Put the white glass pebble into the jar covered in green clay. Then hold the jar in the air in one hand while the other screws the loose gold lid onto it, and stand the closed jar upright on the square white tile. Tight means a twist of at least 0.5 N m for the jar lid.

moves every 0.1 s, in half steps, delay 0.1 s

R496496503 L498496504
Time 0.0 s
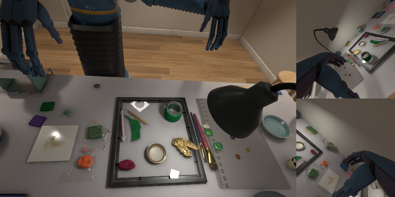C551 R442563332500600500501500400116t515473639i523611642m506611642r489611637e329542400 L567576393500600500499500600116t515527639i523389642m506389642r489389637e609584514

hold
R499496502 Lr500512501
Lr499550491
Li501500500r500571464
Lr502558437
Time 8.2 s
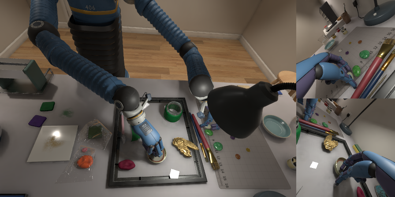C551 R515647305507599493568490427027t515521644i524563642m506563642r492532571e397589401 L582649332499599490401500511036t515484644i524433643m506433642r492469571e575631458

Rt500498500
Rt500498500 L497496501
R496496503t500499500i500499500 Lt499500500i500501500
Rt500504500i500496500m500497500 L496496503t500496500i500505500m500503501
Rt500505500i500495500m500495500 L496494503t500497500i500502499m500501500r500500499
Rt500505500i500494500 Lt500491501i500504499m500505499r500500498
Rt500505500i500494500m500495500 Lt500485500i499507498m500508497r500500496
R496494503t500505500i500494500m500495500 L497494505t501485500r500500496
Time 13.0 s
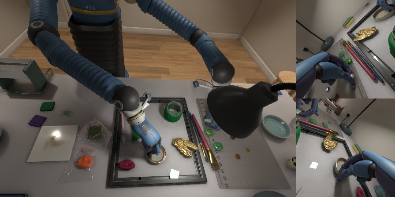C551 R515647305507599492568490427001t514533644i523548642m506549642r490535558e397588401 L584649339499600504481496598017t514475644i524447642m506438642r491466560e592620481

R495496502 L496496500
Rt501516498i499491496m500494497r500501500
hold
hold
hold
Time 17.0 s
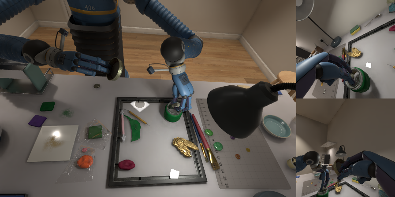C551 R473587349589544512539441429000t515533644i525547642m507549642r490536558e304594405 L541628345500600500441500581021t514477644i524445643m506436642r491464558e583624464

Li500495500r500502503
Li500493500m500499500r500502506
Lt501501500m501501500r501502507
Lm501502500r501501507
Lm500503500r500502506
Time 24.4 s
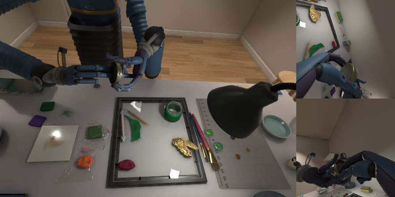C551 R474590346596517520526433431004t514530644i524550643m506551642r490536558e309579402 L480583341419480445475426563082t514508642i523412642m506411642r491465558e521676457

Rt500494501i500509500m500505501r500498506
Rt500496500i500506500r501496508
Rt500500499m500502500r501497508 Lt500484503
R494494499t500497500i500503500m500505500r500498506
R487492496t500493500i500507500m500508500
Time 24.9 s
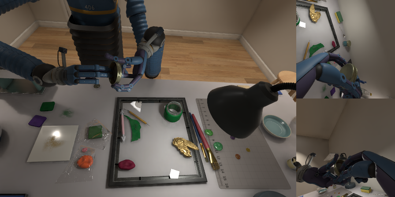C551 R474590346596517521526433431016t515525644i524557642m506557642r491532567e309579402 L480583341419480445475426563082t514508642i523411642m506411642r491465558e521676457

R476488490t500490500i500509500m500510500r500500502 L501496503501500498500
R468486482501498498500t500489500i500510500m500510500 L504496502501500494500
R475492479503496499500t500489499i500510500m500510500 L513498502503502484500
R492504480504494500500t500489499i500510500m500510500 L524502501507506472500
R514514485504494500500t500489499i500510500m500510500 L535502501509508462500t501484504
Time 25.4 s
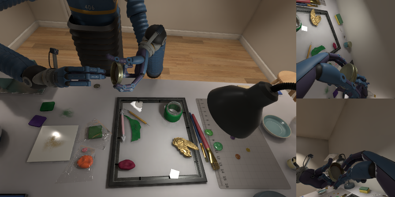C551 R469588342596516522527433431044t515511644i524571642m506571642r491531570e307574402 L481583341418485445472427562082t513508642i523411642m506411642r491465558e525674456

R531524486506494501500t500489499i500511500m500511500e552496481 L542504500509510453500
R538530490507494499500t500490498i500511500m500511500e559500480 L545506500511510450500
R540530491508494502500t500490498i500511500m500510500e558502481 L547504500511510450500
R540528491508494502500t500491501i500510500m500510500 L543504503511510450500
R543530494509494504500t501492501i500510500m500510500 L541506502512512448500
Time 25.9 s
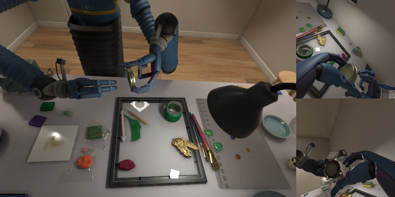C551 R476595338595515529532438428079t515494642i524589642m506589642r491532570e318572399 L492588341415524452449438559081t514507643i523412642m506411642r491465558e548658453

R545532495510496507500t501490499i500510500m500511500 L541508502510510447500
R547530494510496507500t500488497i500509500m500510500 L543508503510510447500
R548534497510498507500t500492498 L542510505511510450500t501486503m501513499
R552536499511498510500 L540510504511510450500
R554536499513498511500 L540512504509510449500
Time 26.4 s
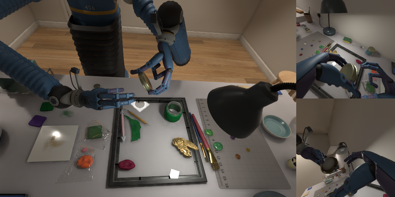C551 R489605337592517535538446425110t515479641i524604643m506605643r491532570e332573395 L505594342432564464431460560081t514507643i524412642m506411643r491465558e565638451

R555536500514500513500 L540512504510510447500e542438505
R559538502515502514500 L539516506509508449500
R562538506514502516500 L540516508509508449500
R565544507516504517500 L539520510509508449500
R568542506517506519500 L539522510509508449500
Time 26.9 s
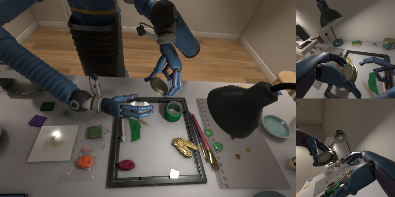C551 R507618337589524538545464418111t515478641i524604643m506605643r491532570e349573393 L519601344471593477424493565081t514507643i524412642m506411643r491465558e575623452

R569542509519506520500 L539522510509508449500
R568538511518506522500 L539522510508508453500
R556536512515506519500e573496506 L531518509506506461500
R541524511511506514500e549514504 L521514508505504471500
R520512505e530520501 L509506504503502484500
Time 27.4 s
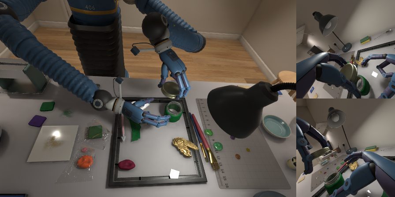C551 R524629339586532539545485412111t515478641i524604643m506605643r491532570e367570394 L532608346510598484431518570081t514507643i524412642m506411643r491465558e582615455

R507502503501502503500e521508503 L501498503
Re517504502
L498496504498500499500
hold
hold
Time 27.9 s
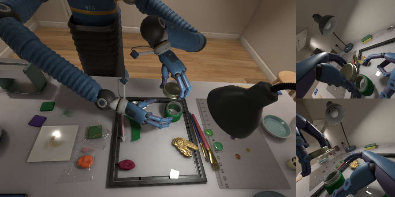C551 R526631339586534538544488411111t515478641i524604643m506605643r491532570e369572394 L533609347515598485432521570081t514507643i524412642m506411643r491465558e582614456

R504504506
R513514511e521530503
R526528515502500501500e526554506
R534538517e534570508 L499496502
R540540519499502502500e539568510
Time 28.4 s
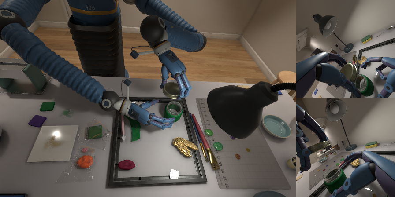C551 R529634340586534538544488411111t515478641i524604643m506605643r491532570e371578394 L533609347515598485432521570081t514507643i524412642m506411643r491465558e582614456

R540532522t500502501i500499500m500499500e541560511
R537518520t500504501i500497500m500496500e539546512
R532512518t500507502i499497500m500497500r500500499e537536511
R523502513t500499500i499500500m500500499r500500501
R514500511t500501500i500498500m500498500r500500501
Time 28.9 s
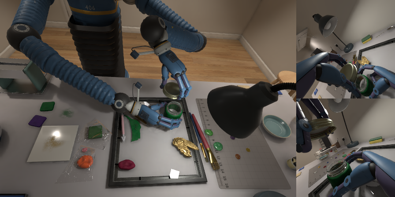C551 R540643345586535538544488411103t515483642i524602642m506602642r491532570e378591396 L533609347515598485432521570081t514507643i524412642m506411643r491465558e582614456

Rt500503499i500496500m500495500
Rt500507502
Rt500508500i500496500m500495500 Lt501486503i499511500m499512498
Rt500507499i500496500m500495500
Ri500496500m500495500
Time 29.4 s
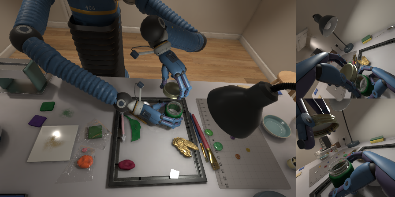C551 R541643346586535538544488411090t516491643i523597642m506596642r491532571e379592397 L533609347515598485432521570081t515508643i524412643m506411643r491465558e582614456

R499496502t499498499i500496500m500495500
Rt499500500i500496500m500495500
R498496504t500501500i500496500m500495500
Ri500495500m500499500
Rt501505502i500499500m500498499
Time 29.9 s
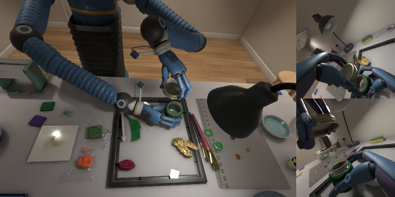C551 R541643346586535538544488411090t514487641i524592642m506591643r491532571e380592397 L533609347515598485432521570081t515508643i524412643m505411643r491465558e582614456

Rt501517507i500492500m500491499r500500497
Rt501528507i499485499m500484497r500500496
Rt501530504i499482498m500482496r500500496
Rt500525502i499483498m500482496r500501496
Rr500501496
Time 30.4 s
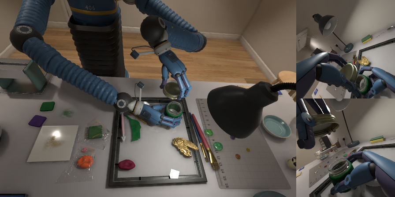C551 R541643346586535538544488411077t515498646i524590642m506589642r491532566e379593397 L533609347515598485432521570081t515508643i524412643m505411643r491465558e582614456

Rr500501496
Ri499484499m499483497r500501497
Rr500501497
Rr500501497
hold
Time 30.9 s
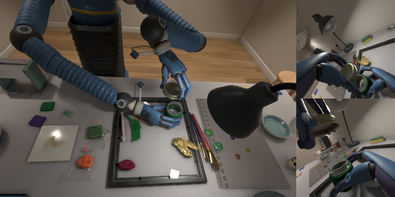C551 R541643346586535538544488411083t514493644i524591642m506590643r491534560e379592397 L533609347515598485432521570081t515508643i524412643m505411643r491465558e582614456

Rt502527504r500502498
R499490502 Lt499486502m501512498
R499482502
R496468503500498500500
R489454504500496500500i499482498m500481496
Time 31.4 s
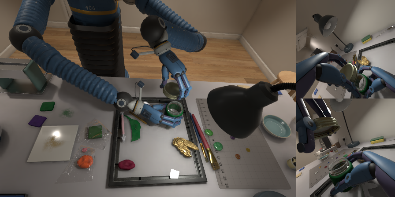C551 R542641346586535538544488411080t514495645i523591642m506590643r491536558e379592397 L533609347515598485432521570083t514509641i524412643m506411643r491465558e582614456

R480444504500490500500e504442495
R467444504500482500500e504436495
R464452505500478500500e505442498 L497498501
R469468505500480500500e509466500 L497502501t501485504i499510499m500512498
R479482506500486500500e511490501 L497510501
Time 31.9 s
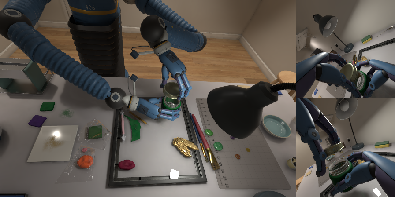C551 R536630346581535547553488416080t514496645i523591642m506590643r491536558e377577395 L533609347515598485432521570083t514509641i524412643m506411643r491465558e582613456

R489488504500492500500 L499516502
L498516504
L498512504
L498506504
hold
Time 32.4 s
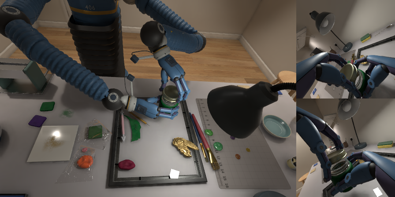C551 R533628347578535553559488420080t514496645i523591642m506590643r491536558e376575395 L533614347515598485432521570082t514508642i524412643m506411643r491465558e583615458

L497496501
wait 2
Rt501523503
R497494501
hold
R500494500
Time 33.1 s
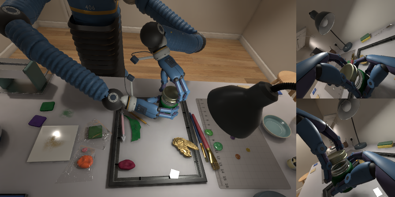C551 R533628347578535553559488420079t514496645i523591642m506590642r491536558e376575395 L533614347515598485432521570082t514508642i524412643m506411643r491465558e583616458

hold
hold
hold
L496498503501506498500
L496502503500518496500e516494521
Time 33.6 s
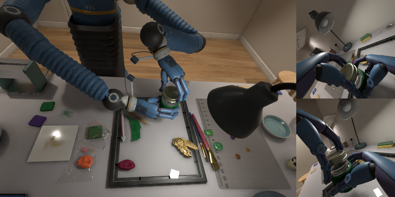C551 R533628347578535553559488420079t514496645i523591642m506590642r491536558e377575395 L533614347515598485432521571082t514508642i524412643m506411643r491465558e583616458

L498506504499528493500
L500506504497530492500t502486503
L499508506496528494500
L497508505497522496500
L498506504499512497500
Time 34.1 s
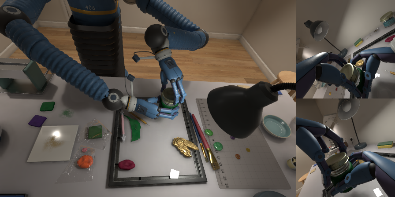C551 R533628347578535553559488420079t514496645i523591642m506590642r491536558e377575395 L533616347517597480450526583082t516509642i524412643m506411643r491465558e588613465

L497506501
L497506501500502500500
R496496503t502522503i499483499m500483497 L499506502
L499504502
L499504502
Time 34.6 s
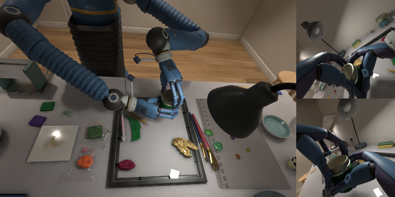C551 R533628347578535553559488420078t514496646i523590642m506589643r491536558e377575395 L533620347517596479456526586082t516509642i524412643m506411643r491465558e589614468

L497504501t499485503
L499504502
L499504502
hold
R496494503 L499494502
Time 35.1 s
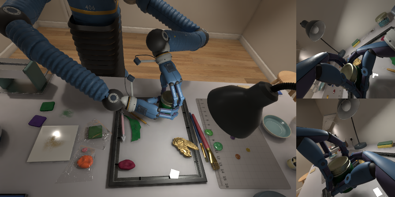C551 R533629347578535553559489420079t513496645i523590642m506589643r491536558e377575395 L533621347517596479456526586083t515509641i524412643m506411643r491465558e590614469

hold
L497496501
hold
hold
hold
Rt503521503 L498496504498512499500
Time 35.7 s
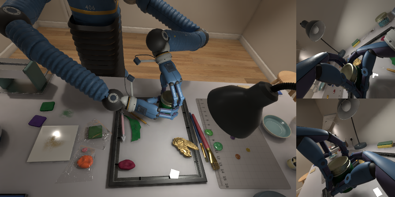C551 R533628347578535553559488420079t514495645i523590642m506589643r491536558e377575395 L533621347517596479456526586083t515509641i524412643m506411643r491465558e589614468

L500496504498526499500
L505496504500540500500
R498494504 L505498504500550500500
L505498504500560500500
L505498504500566500500
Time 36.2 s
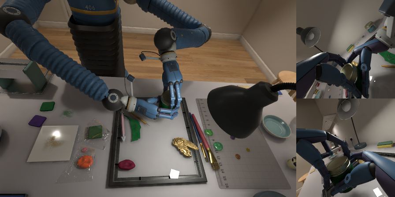C551 R533629347578535552559488420079t515496646i523590643m506589643r491536558e377575395 L533621347512596476475526593083t515509641i524412643m506411643r491465558e595610477

L505498503499570502500
R497494501 L506500501499570502500
L506500501499568502500
L505498498501568503500
L505498498501570503500
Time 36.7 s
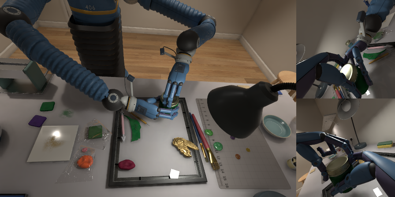C551 R533629347578535552559488420079t514495645i523590643m506589643r491536558e377575395 L534621347496596474538526589082t515509642i524411643m506411643r491465558e601601488

L504498497499570502500
L504498497499570502500t499485503m501511498
L502498496499570502500
L500498496502570501500
L500498496502570501500
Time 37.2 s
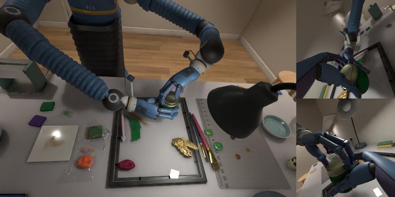C551 R533629347578535552559488420079t514495645i523590643m506589643r491536558e377575395 L535621347480596481582527550083t515509641i524411643m506411643r491465558e597607479

L498498495500570500500e449520408
L498498495500568500500
R498494504 L497496496501564498500
L497498496503558499500
Rt501521503 L495496496503548499500
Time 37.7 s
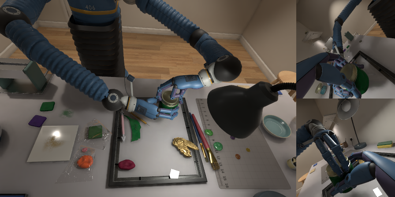C551 R533629347578535552559488420079t515495645i523590643m506589643r491536558e377575395 L536621346473596495596527494083t515509641i524411643m506411643r491465558e585611459

L495496497501536498500
L496496500501520498500
L496496503
hold
hold
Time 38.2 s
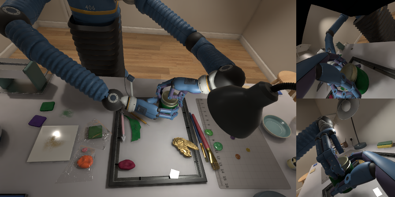C551 R533628347578535552559489420079t514495645i523589643m506588643r491536558e377575395 L535621346473596504591527470083t515509641i524411643m506411643r491465558e578611449

hold
Lt499493502i499505500m500506499
Lt500499500i500500501m500500501
Lt500501500i500499500m500499500
Lt500501502
Ri499485499m500485498 Lt500501503i500499499m500499499
Lt499500500
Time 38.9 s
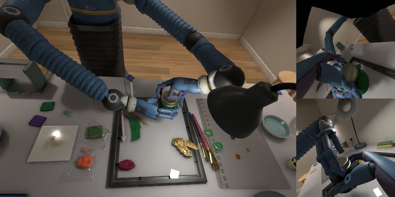C551 R533628347578535553559488420079t514495645i523589643m506588643r491536558e376575395 L535621346473596504591527470086t515510643i524410643m506409643r491465558e578611449

L499496502t500505498i500494500m500494500r500501502
Lt500505498m500494500r500502506
Lt501500500m500496499r500502507
Lt500499500r500501507
L498494504498492499500t500501500i500499500r500502506
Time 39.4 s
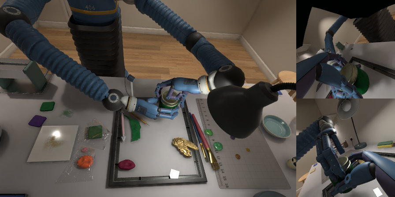C551 R533628347578535553559488420079t514495645i523590643m506589643r491536558e377575395 L535621346473596504591527470095t515514642i524404643m506403643r491467564e578611449

L497492505498480499500
L499490506501462498500t500502498r500501503e528500538
L497490507501448498500e539500557
L498490508501436498500e546500571
L496492509501428498500e548496584
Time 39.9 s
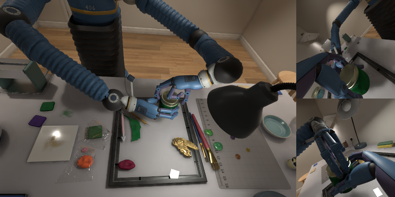C551 R533629347578535553559488420079t514495645i523590643m506589643r491536558e377575395 L535620346475597496597525499096t515515641i524403643m506403642r491469570e584610457

L496492509501422498500e549486586
L493490510500420500500e545478582
L493492510502420501500e539472575
L492492507502420501500e533464560
L493494505500422500500e526468548
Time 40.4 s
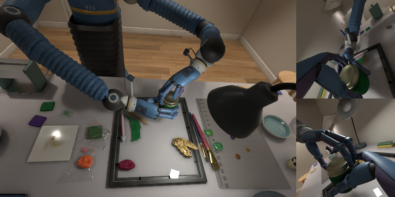C551 R533628347578535553559488420079t514494645i523590643m506589643r491536558e377575395 L535620347484597484574522563097t515515641i524403643m506403642r491469571e597605479

R496496503 L490496506498424499500e514490531
L488496505498424499500e499518511
L489498504498422499500e489530490
L490496502498420499500
L488496501498420499500
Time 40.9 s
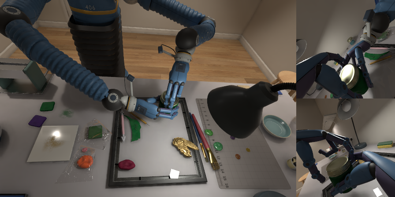C551 R533628347578535553559488420079t514494645i523590643m506589643r491536558e377575395 L534620347498598478515522596097t515515641i524403643m506403642r491469571e600603485

L489496499499424497500
L492498498499430497500
L492500498499438497500
R499494502 L494500499502450496500e467522444
L496500500502466496500t500497503i499501500m500503500e479502461
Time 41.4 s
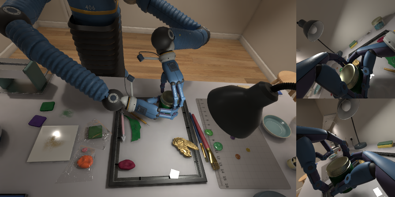C551 R533629347578535553559489420079t514494645i523590643m506589643r491536558e377575395 L533620347511597480456523587096t515515641i524404643m506403642r491469571e591612471

L497498501t500495502i499504500m500505500
L497496501501494498500t500492499m500505500
Li500504500m500505500
L497498501500500500500t499502501i500504500m500505500
Lt500502500i500504500m500500499
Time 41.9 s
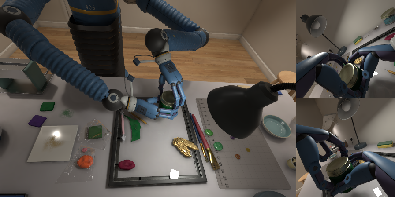C551 R533628347578535553559489420079t514494645i523589643m506588643r491536558e377575395 L533621347514597482447523582083t515507642i524409643m506409642r491469571e589612466

Lt500498499i500499500m500499500
L496494503t500494498i500499500
Lt500499500m500501500
Lt500491504i500507499m500507499r500500498
Lt501479506i499514499m500513498r500500496
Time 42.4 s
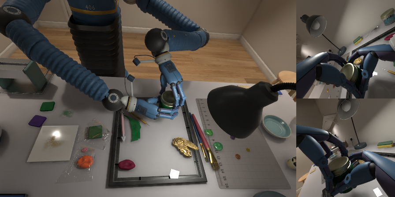C551 R533628347578535553559489420079t514494645i523589643m506588643r491536558e377575395 L533621347514597482447523582087t515510642i524408642m506408642r491469570e589612466

R496496503 Lt501470505i499518498m500516497
Lm500516498r500500496
Li499517499r500499496
L499496502m500517497
Lt501475503r500499497
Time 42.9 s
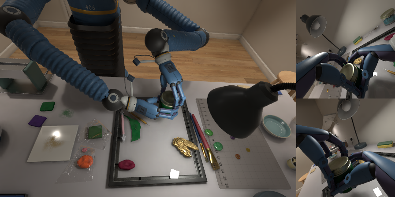C551 R533628347578535553559489420079t514494645i523590643m506588643r491536558e377575395 L533621347514597482447523582079t515504644i524410642m506410642r491468564e589612466

Li498518498r500499497
hold
Lr500499497
hold
L498496504500508500500m499516497r500498498
L500496504500520500500
